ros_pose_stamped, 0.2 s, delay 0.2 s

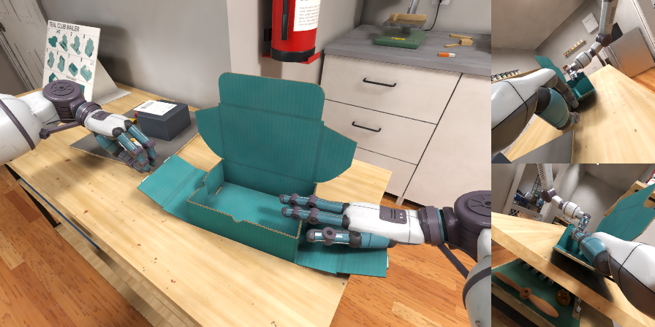R 638 -204 -22, -9 49 -87, -5 87 49, 35, tips 72 128 92, 37 178 120, 6 191 125. L 610 257 55, 4 -54 -84, -5 84 -54, 12, tips 22 -41 153, 30 -74 154, 5 -74 154. Base. Camera 298 -211 441, 68 39 -62, 47 -88 -3
right_pose: {position: {x: 0.6379, y: -0.2044, z: -0.0215}, orientation: {x: 0.035, y: -0.966, z: -0.253, w: 0.039}}
right_gripper: {position: 0.0355}
right_thumb: {thumb_x: 0.0723, thumb_y: 0.1282, thumb_z: 0.0916}
right_index: {index_x: 0.0371, index_y: 0.1776, index_z: 0.1196}
right_middle: {middle_x: 0.0063, middle_y: 0.1906, middle_z: 0.1248}
left_pose: {position: {x: 0.6101, y: 0.2572, z: 0.0550}, orientation: {x: -0.032, y: 0.958, z: -0.284, w: 0.013}}
left_gripper: {position: 0.0124}
left_thumb: {thumb_x: 0.0215, thumb_y: -0.0414, thumb_z: 0.1528}
left_index: {index_x: 0.0298, index_y: -0.0741, index_z: 0.1543}
left_middle: {middle_x: 0.0052, middle_y: -0.0742, middle_z: 0.1544}
base: {forward: 0.0000, left: 0.0000, turn_left: 0.000}

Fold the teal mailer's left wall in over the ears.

right_pose: {position: {x: 0.6362, y: -0.2057, z: -0.0338}, orientation: {x: 0.036, y: -0.971, z: -0.232, w: 0.040}}
right_gripper: {position: 0.0197}
right_thumb: {thumb_x: 0.0719, thumb_y: 0.1284, thumb_z: 0.0917}
right_index: {index_x: 0.0391, index_y: 0.1681, index_z: 0.1289}
right_middle: {middle_x: 0.0047, middle_y: 0.1871, middle_z: 0.1291}
left_pose: {position: {x: 0.6108, y: 0.2550, z: 0.0366}, orientation: {x: -0.033, y: 0.957, z: -0.287, w: 0.012}}
left_thumb: {thumb_x: 0.0218, thumb_y: -0.0406, thumb_z: 0.1535}
left_middle: {middle_x: 0.0052, middle_y: -0.0741, middle_z: 0.1544}
base: {forward: 0.0000, left: 0.0002, turn_left: 0.000}
